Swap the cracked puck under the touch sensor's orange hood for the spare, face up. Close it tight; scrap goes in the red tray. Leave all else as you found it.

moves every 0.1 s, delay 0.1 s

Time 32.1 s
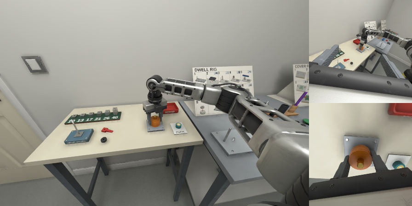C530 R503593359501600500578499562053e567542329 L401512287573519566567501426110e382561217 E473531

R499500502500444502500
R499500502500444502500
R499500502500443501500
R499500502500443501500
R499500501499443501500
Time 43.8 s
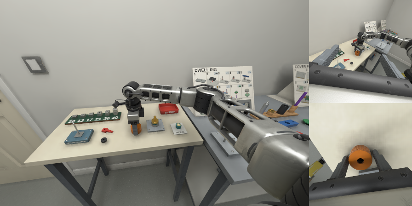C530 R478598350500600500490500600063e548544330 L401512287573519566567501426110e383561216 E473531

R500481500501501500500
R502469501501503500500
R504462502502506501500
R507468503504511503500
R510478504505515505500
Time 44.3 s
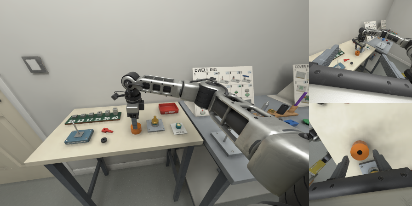C530 R479584350498600503497497600063e551537331 L401512287573519566567501426110e383561216 E473531

R511487505506517506500
R511491506506517506500
R511494506505517506500
R511496506505517506500
R512498505505517507500
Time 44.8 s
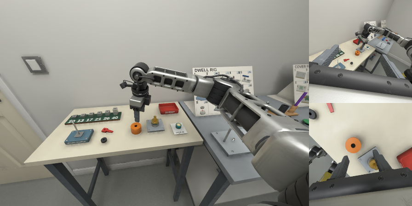C530 R485578353490598515529489595063e561536330 L401512287573519566567501426110e383561216 E473531

R512499505505517507476
R512499505505517507500
R511500505505517508500
R512500505505517508500
R512500506505516508500
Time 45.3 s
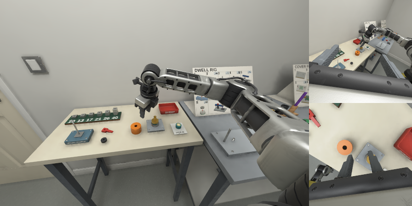C530 R491577356483594529559487579039e572538328 L401512287573519566567501426110e383561216 E473531

R512500506504516508500
R512500505504516509500e516500494
R512501505505516509500
R512502505505516509500
R511504505504515509500
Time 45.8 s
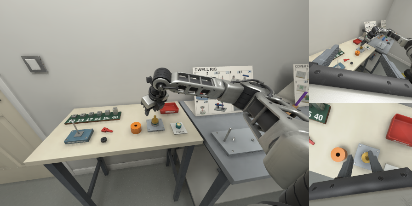C530 R498577359479588543582492557039e581539325 L401512287573519566567501426110e382561216 E473531

R510507505503513509500
R507516503502508506500
R504522501501504502500
R501520501
R500514500500500500500
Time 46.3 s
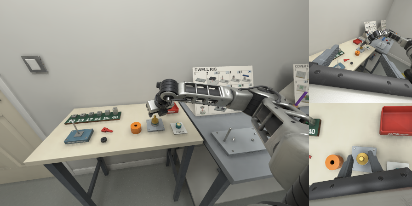C530 R502584360477584550591500542039e585543322 L401512287573519566567501426110e382561216 E473531

R500507500
hold
hold
R500499500500500500460
hold
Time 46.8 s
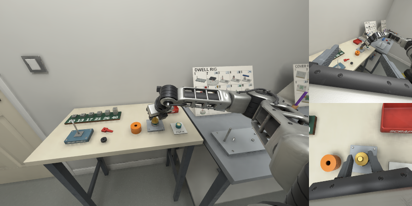C530 R502587360477584550591500542032e585544322 L401512287573519566567501426110e382561216 E473531

R500500500
hold
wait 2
R500493500
R498486501
R489483506500498500500
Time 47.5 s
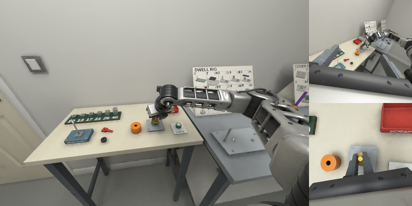C530 R502585360477584550591500542013e585543322 L401512287573519566567501426110e382561216 E473531

R477487511500496500500
R465493518500495500500
R459500521501494501500e463498514
R462512519501494501500e468503510
R472522514501495500500
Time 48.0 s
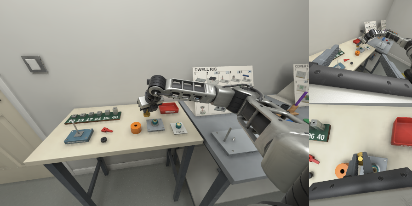C530 R486581368473584548587500549013e570542328 L401511287573519566567501426110e382560217 E473531

R484528508
R494526503
R499519500
R501511500
R501505500
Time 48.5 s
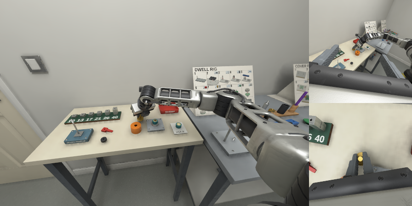C530 R480593371472584547585500552013e566547329 L401511287573519566567501426110e382560216 E473531

hold
hold
R500501500500500500527
hold
hold
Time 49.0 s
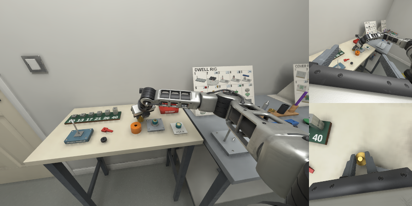C530 R480594371472584547585500552040e566548329 L401511287573519566567501426110e382560216 E473531

hold
R500496500
R500489500
R502481499
R506475496
R517478491499502500508
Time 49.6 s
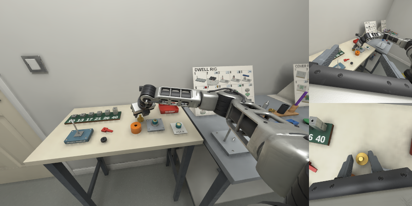C530 R481588371472583547585500552040e567545329 L401512287573519566567501426110e382560216 E473531

R531486484499505500500
R539495481500507500500
R540502480500507500500
R533510483500505500500
R520517489500503500500
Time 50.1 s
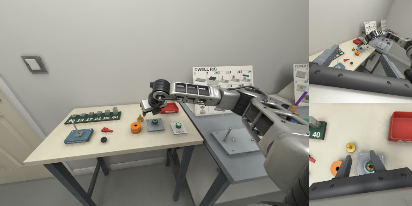C530 R498584362476583550590500544048e584544323 L401511287573519566567501426110e382560216 E473531

R509519495
R503515499e503501498
R501509500
hold
hold
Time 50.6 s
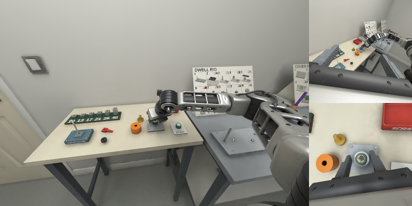C530 R502592360477583550591500542048e586545322 L401512287573519566567501426110e382561216 E473531

R500500500500500500460
R500500500500500500460
R500500500500500500469
hold
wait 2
R500492500
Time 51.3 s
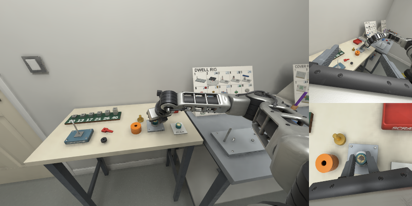C530 R502592360477583550591500542028e586545322 L401512287573519566567501426110e382561216 E473531

R501484503500501500500
R507480513500503500500
R515483525501505500500
R522488538502507501500
R527494545502508501500
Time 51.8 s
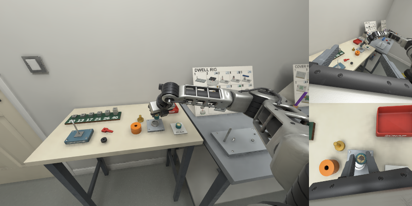C530 R506584368479583552593500537028e588543321 L401512287573519566567501426110e382561216 E473531

R529498547502509501500
R528500546503509500500
R526500542503508500500
R522501536502507500500
R516502526502505500500
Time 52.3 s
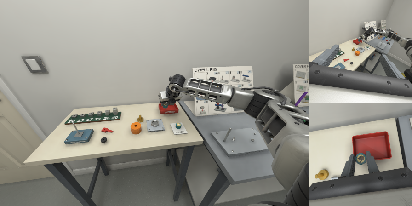C530 R521583392487581557597500522028e588543321 L401512287573519566567501426110e382561216 E473531

R509502517501503500500
R504501508
R501500502
hold
hold
R500507497e501498500
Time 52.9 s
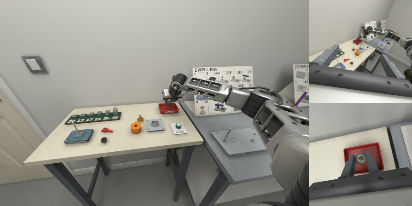C530 R524584398489580559598500519028e587543321 L401512287573519566567501426110e382561216 E473531

R500514495
R500520496
R500524498
R500520500
R500512500
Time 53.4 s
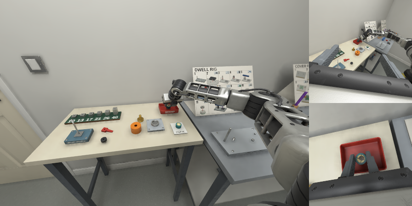C530 R524593397489580559598500519028e587545321 L401512287573519566567501426110e382561216 E473531

R500505500
hold
hold
R500501500500500500519
hold
